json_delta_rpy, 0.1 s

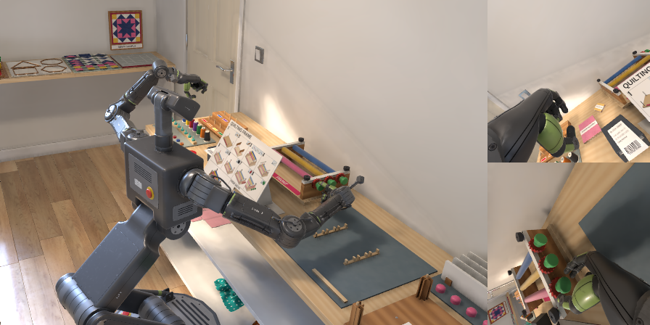R 614 -280 891, 20 98 0, 52 -11 -85, 40, tips 15 19 124, 24 74 126, 6 74 125, -10 40 66, -21 39 60. L 441 359 1135, 40 -12 -91, -88 24 -42, 16, tips 17 -26 107, 17 -69 108, 6 -44 74, -10 -40 66, -22 -39 60. Base. Camera -837 -1359 1857, 61 66 -44, 75 -66 6

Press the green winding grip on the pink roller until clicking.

{"right": {"position": {"x": -1.8, "y": -6.4, "z": 7.0}, "rotation": {"roll": -1.5, "pitch": -1.1, "yaw": -1.9}}, "left": {"position": {"x": 0.0, "y": -0.6, "z": 0.2}}}
